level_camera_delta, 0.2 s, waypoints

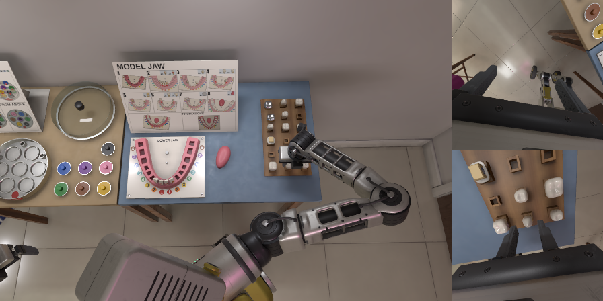R 218 1132 335, 0 100 0, 100 0 2, 37. L -591 948 -10, 0 100 0, 79 0 61, 110. Base. Camera 1207, -1 95 32, 100 1 0

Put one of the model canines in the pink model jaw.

R500534500 L501499499 B499500500
